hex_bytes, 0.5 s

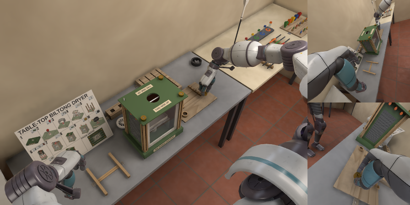R 324 1220 1156, 1 100 0, -76 1 -65, 9, tips 21 36 153, 24 77 155, 9 54 80. L -253 803 372, 0 100 0, -8 0 -100, 77, tips 21 -9 154, 30 -106 155, 6 -107 154. Base. Camera 1241, 0 75 66, 100 0 0

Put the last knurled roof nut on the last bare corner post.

61EA383B8800800800FFF8008008008008008008008008008008008008008008005B3800800800800800800800800800800800800
